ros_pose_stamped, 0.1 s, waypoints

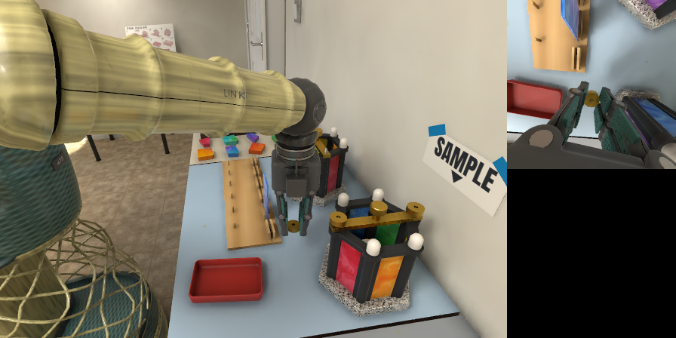R 755 -281 94, 0 0 -100, 98 -19 0, 22. Camera 650 -689 480, 7 84 -53, 99 -11 -5
pose: {position: {x: 0.7545, y: -0.2811, z: 0.0942}, orientation: {x: 0.770, y: 0.638, z: -0.001, w: 0.001}}
gripper: {position: 0.0217}

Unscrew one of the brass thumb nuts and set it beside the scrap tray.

pose: {position: {x: 0.7433, y: -0.2976, z: 0.0628}, orientation: {x: 0.821, y: 0.571, z: -0.001, w: 0.001}}
gripper: {position: 0.0122}
